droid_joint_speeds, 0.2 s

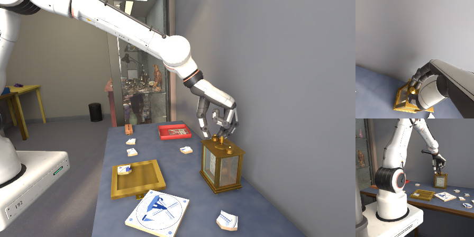R joints -14 22 94 -23 33 13, 731 159 159, -1 -1 -100, 100 5 -1, 25, tips 21 43 177, 34 89 178, 9 90 178, -14 59 83, -31 57 75. Torso joints 508. Base. Camera 627 -439 398, -4 95 -30, 100 4 -1

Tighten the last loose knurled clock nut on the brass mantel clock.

[0.18, 0.03, -0.03, 1.20, -0.08, -1.78, 0.80, 0.000, 0.000, 0.000, 0.000, 0.000, 0.000, 0.000, 0.000, 0.000, 0.001, 0.002, -0.005, 0.001, -0.002, 0.018, 0.000, 0.000, 0.000, 0.00]
